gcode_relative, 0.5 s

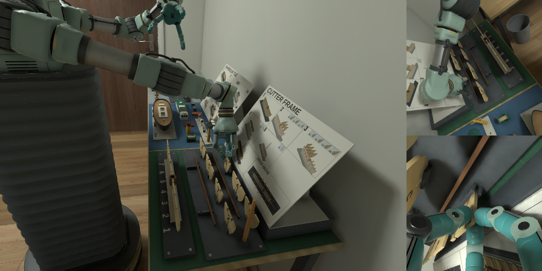R 614 -273 870, -7 -42 -91, 99 -16 -1, 2, tips 0 -11 147, 6 5 146, -7 5 145. L 478 30 1272, -23 -83 -50, -96 28 -3, 142, tips 0 82 147, 71 -41 147, -71 -41 147. Base. Camera 249 -878 1367, 34 79 -51, 93 -36 7

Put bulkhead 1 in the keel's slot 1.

T1 G91 G1 X0.0 Y-0.5 Z16.3 A0.0 B-0.2 C0.5 S17.9
T1 M100 (thumb) 0.0 8.3 -5.8
T1 M100 (index) -9.9 -5.6 -8.8
T1 M100 (middle) 9.6 -5.7 -9.0
